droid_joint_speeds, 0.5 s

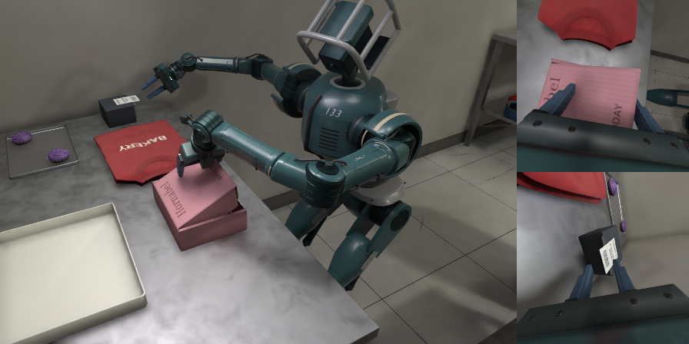R joints 116 103 -111 70 -49 43 -145, 435 -707 945, 90 3 -43, 43 0 90, 36. L joints 97 19 -83 83 -70 72 -28, 483 -58 969, -3 -52 -85, -100 3 1, 96. Torso joints 280. Base. Camera 818 863 1596, -41 -72 -55, -87 49 1

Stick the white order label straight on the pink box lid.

[0.03, -0.08, -0.13, -0.09, 0.15, -0.05, -0.12, 0.82, 0.00, 0.05, -0.03, 0.13, -0.11, -0.10, 0.02, 0.14, 0.000, 0.000, 0.000, 0.000]
